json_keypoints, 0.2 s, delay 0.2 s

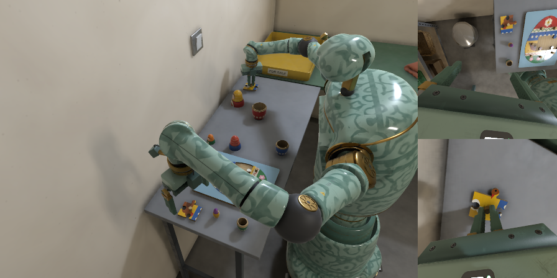R 515 -597 33, 0 -1 -100, -92 -39 0, 12. L 520 397 309, 0 -1 -100, -48 -88 1, 110. Base. Camera 301 809 939, 25 -69 -68, -96 -27 -8
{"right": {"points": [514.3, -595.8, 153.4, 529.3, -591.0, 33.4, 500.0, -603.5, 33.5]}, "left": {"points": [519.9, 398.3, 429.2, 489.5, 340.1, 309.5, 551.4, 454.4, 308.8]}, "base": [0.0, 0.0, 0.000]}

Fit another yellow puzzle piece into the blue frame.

{"right": {"points": [510.6, -570.8, 234.3, 519.9, -566.1, 114.3, 502.6, -576.2, 114.3]}, "left": {"points": [519.6, 398.5, 429.3, 489.2, 340.3, 309.7, 551.1, 454.6, 309.0]}}
